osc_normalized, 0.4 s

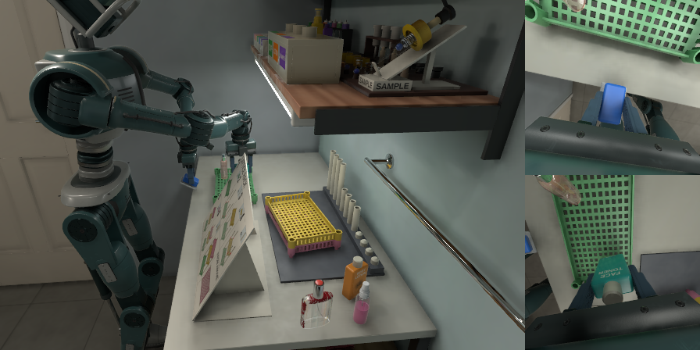R 463 126 115, 1 -1 -100, 99 17 0, 56. L 262 179 62, 1 0 -100, -1 -100 0, 35. Base. Camera 417 -1056 670, 10 89 -44, 99 -11 0

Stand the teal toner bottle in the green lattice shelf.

[0.002, 0.001, -0.052, 0.000, 0.000, 0.000, 0.09, 0.000, 0.000, 0.000, 0.000, 0.000, 0.000, 1.00, 0.000, 0.000, 0.000]
